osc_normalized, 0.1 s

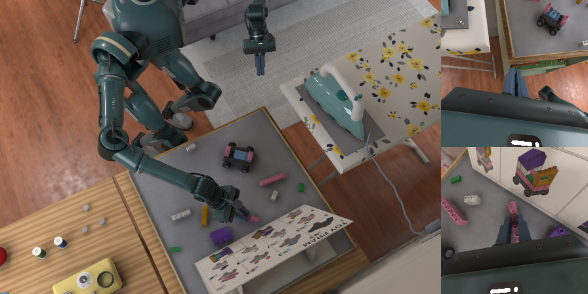R 658 -404 40, 64 18 -75, 28 -96 0, 15. L 453 72 129, 42 -50 -75, -77 -63 -1, 3. Base. Camera 779 -800 1391, -21 38 -90, 86 51 1

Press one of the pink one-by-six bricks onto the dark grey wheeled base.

[0.002, -0.001, 0.045, 0.000, 0.000, 0.000, 1.00, 0.000, 0.000, 0.000, 0.000, 0.000, 0.000, 0.88, 0.000, 0.000, 0.000]
